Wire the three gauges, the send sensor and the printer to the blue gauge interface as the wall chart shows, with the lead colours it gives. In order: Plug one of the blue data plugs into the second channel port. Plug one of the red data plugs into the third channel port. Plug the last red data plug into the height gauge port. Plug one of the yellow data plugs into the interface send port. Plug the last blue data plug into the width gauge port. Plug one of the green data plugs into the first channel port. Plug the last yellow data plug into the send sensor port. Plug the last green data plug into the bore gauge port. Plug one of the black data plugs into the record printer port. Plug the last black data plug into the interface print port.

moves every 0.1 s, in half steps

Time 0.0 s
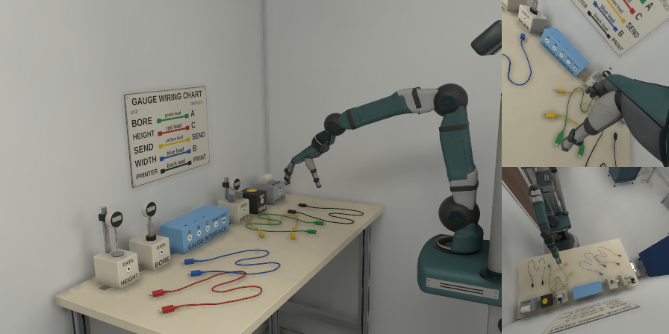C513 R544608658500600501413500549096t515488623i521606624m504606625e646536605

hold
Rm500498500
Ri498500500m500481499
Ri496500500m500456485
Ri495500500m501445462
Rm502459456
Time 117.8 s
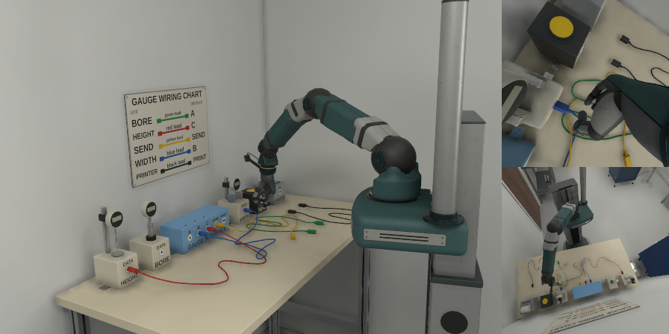C513 R506640702451581467557558558007t518531606i518563607m506543574e555538633

R554468472500506500500
R550472471498506500500
R543478476
R533484483498502500500
R519492490
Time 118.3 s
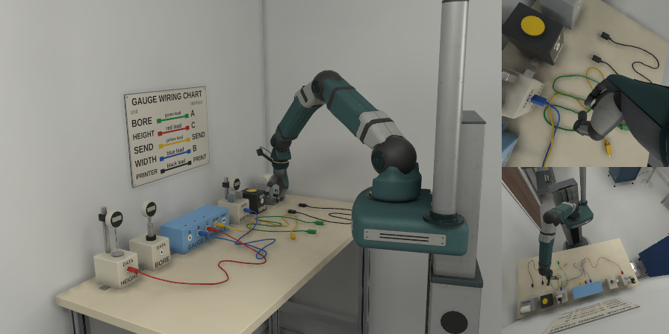C513 R517634696450581469559558555007t518531606i518563607m506543574e561524629

hold
R500500500500500500500
hold
R500498500
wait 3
R498500501
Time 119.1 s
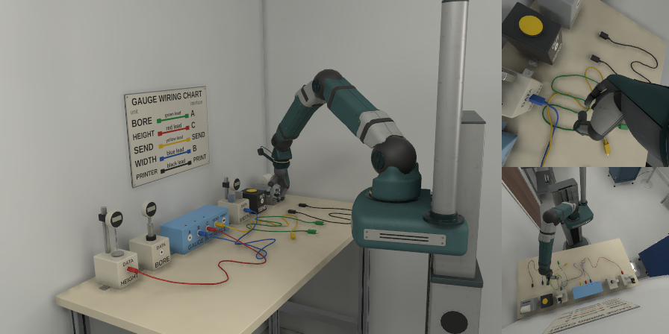C513 R518634696450581469559558555007t518531606i518563607m506543574e562523629

hold
hold
hold
R514498495506498501500t499495500i499505500
R531498491513494505500
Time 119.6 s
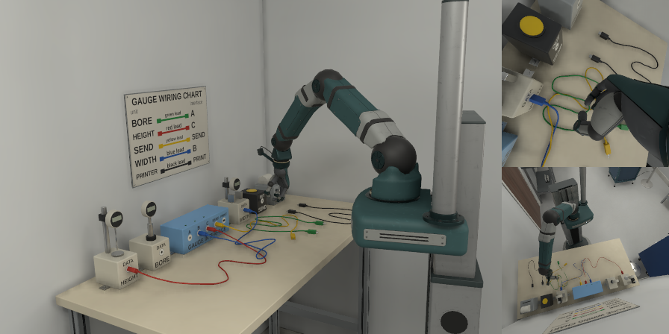C513 R518634696449581470559558557009t518530606i518564608m506543574e562523629

R549496485521490507500
R562494482527486507500
R578494478533482506500
R591498475540482504500
R597508473547482501500
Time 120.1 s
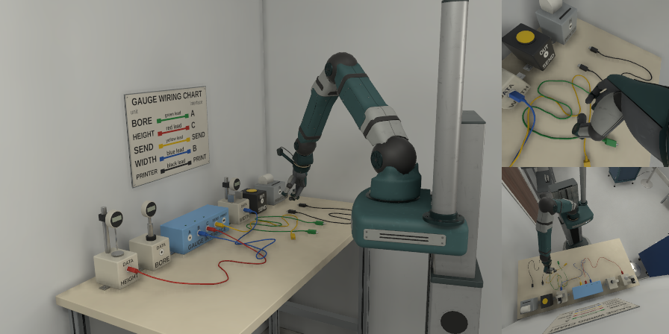C513 R535633691448584485547543577015t517526606i517568608m506543574e572510622

R597522473548484497500
R587540474543486494500
R575554479537490493500
R560556484531494493500
R546548489524496494500
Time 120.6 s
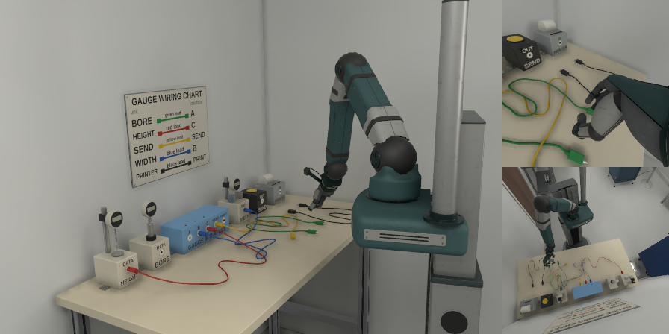C513 R556644686452587510538510592015t517526606i517568608m506543574e579513627

R535536492518498494500
R524526494511498497500
R513514497507500498500
hold
hold
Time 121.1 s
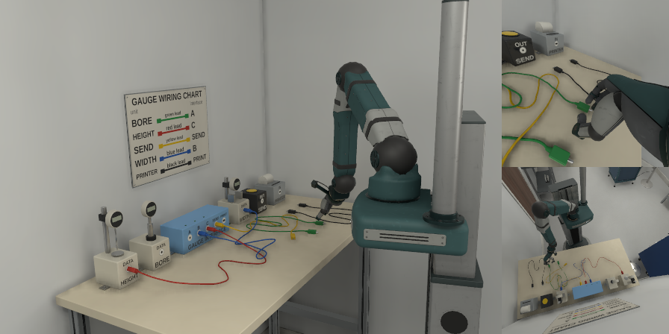C513 R562649685455587518537500593015t517526606i517568608m506543574e581519632

hold
hold
R499506512
R496512524
R494518532
R494520533
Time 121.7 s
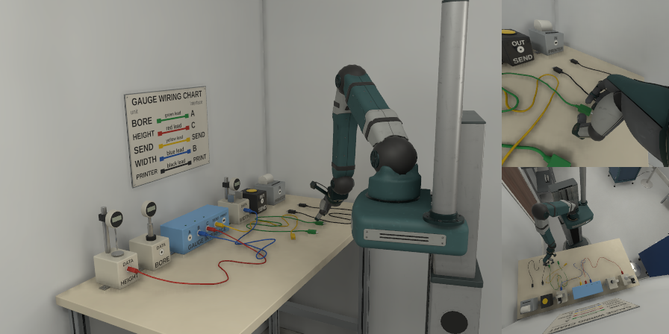C513 R561652689455587518537500593015t517526606i517568608m506543574e581521634

R497528528
R499532522
R499530512
R501524504t501504500i501496500
R500514498t501505498i501495498m500500499
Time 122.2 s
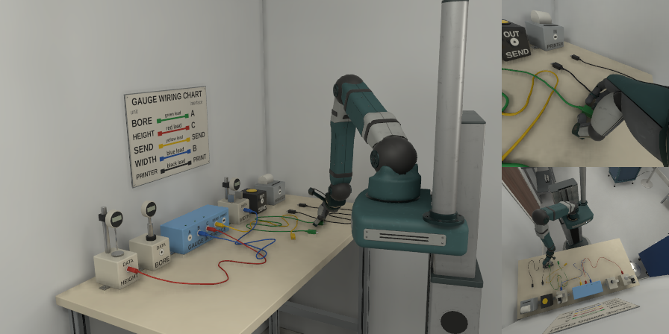C513 R560659694455587518537500593014t517527606i517567608m506543573e580528638

Rt501512496i502489495m500500498
R500506498t502518492i503484491m500500497
Rt501515494i502487494m500500497
Rt500511496i501491497m500500497
R498504500499498498500t500506498i501495499m500500497
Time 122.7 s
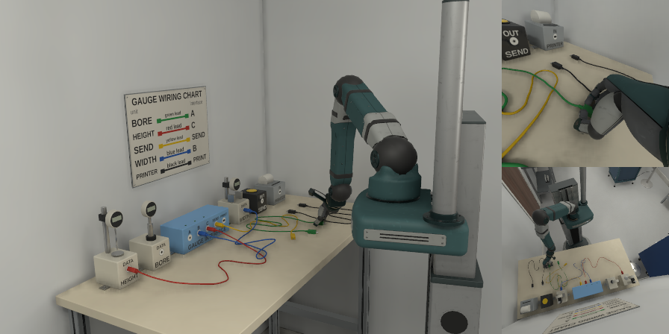C513 R560659694455587519537499593004t518534605i518561605m506544569e580529638

R498504500493486486500t500503498i501496499m500500497
R498504501491472471500t499501499i500498500m500500497
R498502501491462463500t499499500i500500501m500500497
R498500501491456461500t499498501i500501501m500501498
R498498501495452462500i500499500m500501500
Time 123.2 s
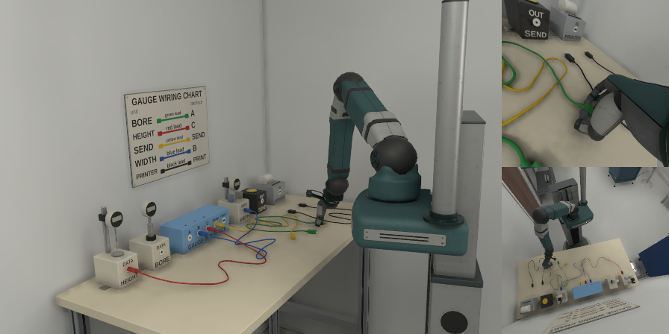C513 R561660694475597503512500599005t518533605i518562607m506544564e580526637

R498498501499450461500t500501501m500500502
R498498501503446462500t500501500i500499500m500500503
R498498501506446460500i500500501m500499504
R498498501511446464500m500500504
R496498499515446465500
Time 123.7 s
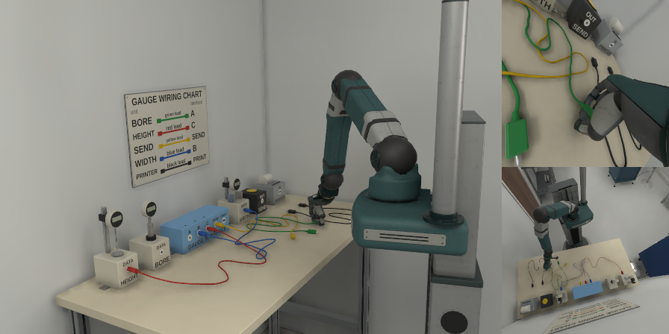C513 R562659694509600504465500594005t518532606i518562608m506544569e578525636

R496498499517448465500m500500502
R496500499521452466500m500500502
R498500500524456469500
R499500498523462473500i500498499m500500502
R498500500515476483500t500504499i501495498m500500501
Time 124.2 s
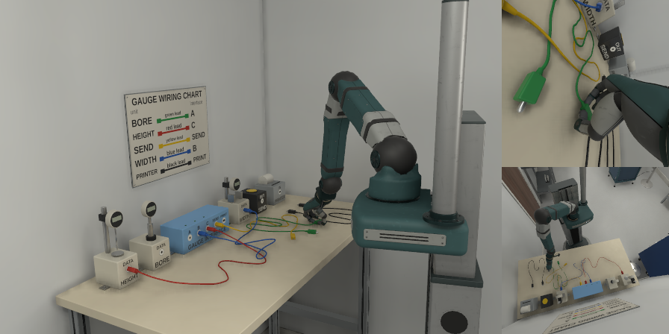C513 R562659695530590531430500571005t518532606i518562608m506544571e575526636

R500500500506490493500t500508497i501492496m500500497
R500500500t501510496i502491495
R500498498m500500497
R500490500t501510495m500500497
R500478500i501491496m500500497
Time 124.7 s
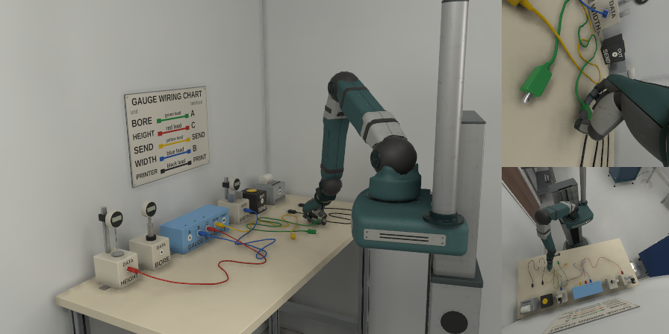C513 R562658695532588534427500568004t518534606i519561607m506544568e575525635

R500464500m500500497
R500454500m500500497
R500454500
R500458500
R500474500m500501499
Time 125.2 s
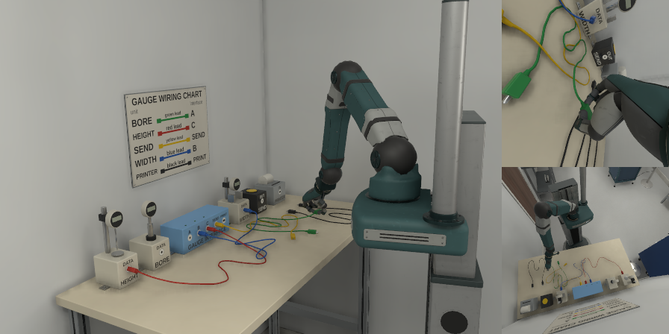C513 R562648695532588534427500568004t518534606i518561607m506544564e577517630

hold
hold
R501500502500500500500
hold
R500500500
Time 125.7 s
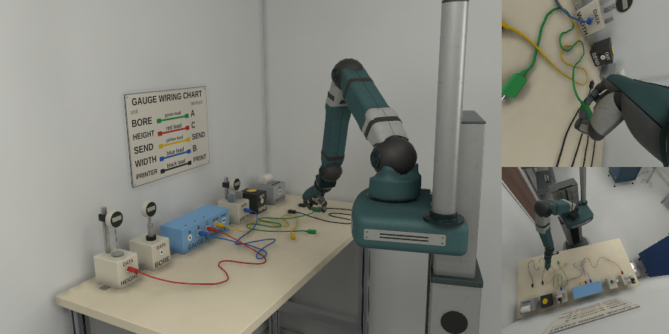C513 R562646695532588534427500568004t518534606i518561607m506545563e577516629

R499500498
R492492492500496498500
R481484485499490496500
R466472477498486493500
R456464469496480491500
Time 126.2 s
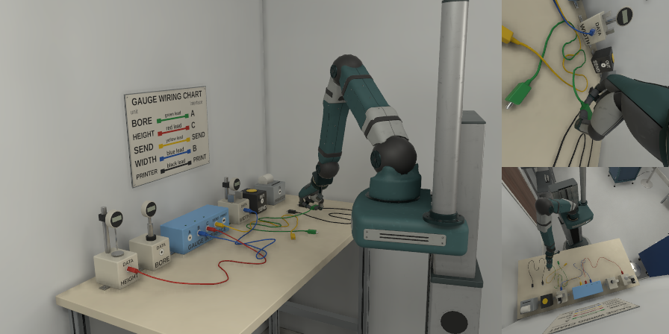C513 R557642691532587536422503562004t518534606i518561607m506545563e575513626

R445460457497474487500
R434462449496468484500
R425472444496464484500t501512493i502489494
R420480441496460483500t502514492i503487493
R418490439496458483500t502517491i503485492
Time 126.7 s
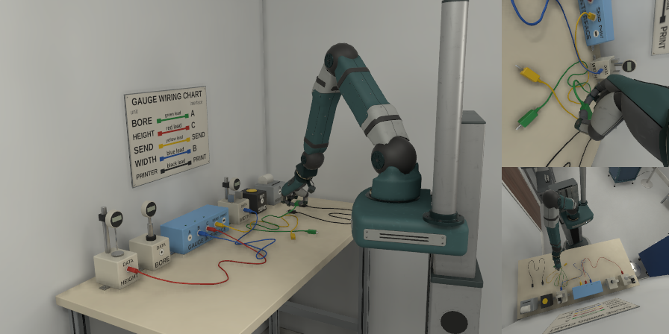C513 R540634678532584544408517535004t518534606i520560607m506545563e569505615

R417496436496458483500t502518489i503483490
R415500436498458483500t503520487i502482488
R415500436498458485500t503521486i502481487
R415500436498458483500
R415502436498456483500
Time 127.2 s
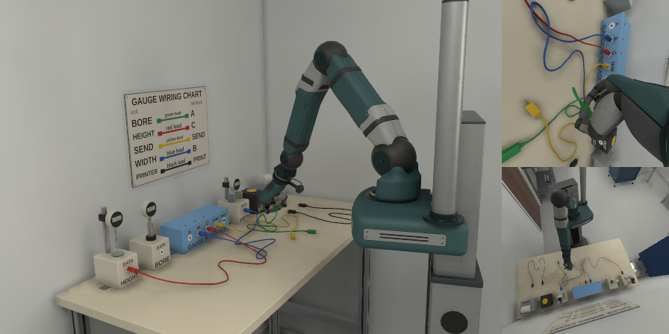C513 R519634662526580554405533498004t518534606i519560608m506545563e560503607

R415502434500456484500
R417502434499458485500
R417500434501458486500
R417500434501456486500
R417500434501458486500
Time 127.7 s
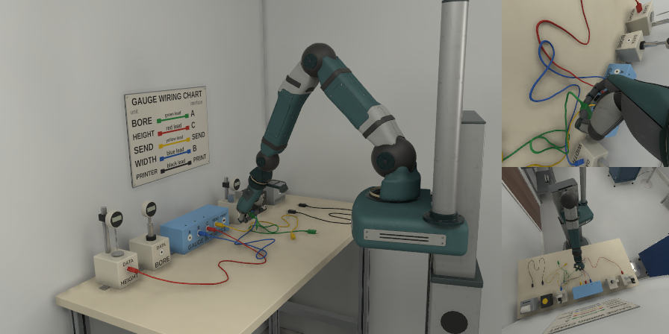C513 R498634647514576563419546463003t518534606i520561608m506545563e550504599

R419502435501458486500
R419500435501458486500
R419500435501458486500
R419502435503460486500
R419504437503460488500
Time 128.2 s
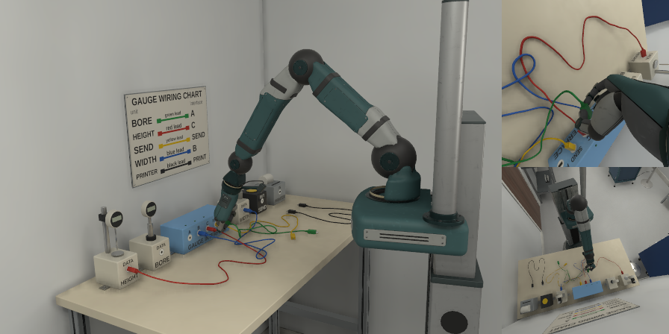C513 R477635631499574567444556438003t517534606i520561608m506545563e540508592

R421508437503460488500
R420512439503462488500
R423526452502468490500
R427544470502476492500
R443554490501486496500
